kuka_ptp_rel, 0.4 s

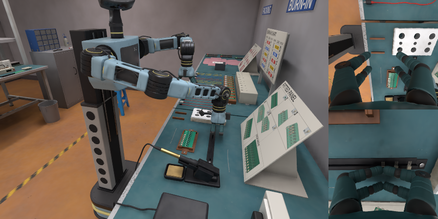R joints 78 7 -97 51 83 -74 -44, 580 -55 7, 5 -1 -100, 1 100 -1, 0, tips 19 -7 108, 19 7 108, -19 6 108, -19 -6 108. L joints 96 40 -92 119 -85 90 79, 386 98 169, 0 0 -100, 100 0 0, 54, tips 19 35 131, 19 -35 131, -19 -35 131, -19 35 131. Torso joints 680. Base. Camera 551 -860 523, -26 86 -44, 96 29 -1

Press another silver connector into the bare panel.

R: PTP_REL {A1 3.41, A2 13.55, A3 -1.86, A4 26.01, A5 -1.70, A6 -1.25, A7 12.54}
R: GRIP(0.5)
L: PTP_REL {A1 0.02, A2 0.01, A3 0.01, A4 0.10, A5 0.00, A6 0.01, A7 0.09}
L: GRIP(54.2)
